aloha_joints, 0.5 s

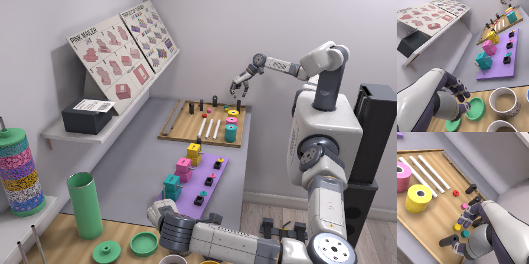R joints 93 109 -88 88 112 -65 -40, 367 -645 126, 0 0 -100, 97 26 0, 35, tips 15 22 124, 24 72 126, 7 71 125, -10 40 66, -21 39 59. L joints 36 87 -29 90 138 -68 -66, 489 424 173, 17 -29 -94, -47 81 -34, 5, tips 15 -37 124, 24 -57 125, 6 -56 126, -10 -40 66, -22 -39 60. Torso joints 579. Base. Camera 290 1060 861, 15 -85 -50, -98 -18 1
[0.626, 1.514, -0.515, 1.573, 2.401, -1.182, -1.150, 0.05, 0.015, -0.037, 0.124, 0.024, -0.057, 0.125, 0.006, -0.056, 0.126, -0.010, -0.040, 0.066, -0.022, -0.039, 0.060, 1.631, 1.898, -1.542, 1.529, 1.954, -1.142, -0.704, 0.36, 0.015, 0.022, 0.124, 0.024, 0.072, 0.126, 0.007, 0.071, 0.125, -0.010, 0.040, 0.066, -0.021, 0.039, 0.059, 0.579, 0.000, 0.000, 0.000]

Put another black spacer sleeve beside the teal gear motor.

[0.625, 1.514, -0.515, 1.574, 2.401, -1.182, -1.151, 0.05, 0.015, -0.037, 0.124, 0.024, -0.057, 0.125, 0.006, -0.056, 0.125, -0.010, -0.041, 0.066, -0.021, -0.039, 0.060, 1.625, 1.894, -1.571, 1.494, 1.973, -1.122, -0.753, 0.36, 0.015, 0.021, 0.124, 0.024, 0.072, 0.126, 0.007, 0.072, 0.125, -0.010, 0.040, 0.066, -0.020, 0.039, 0.059, 0.579, 0.000, 0.000, 0.000]
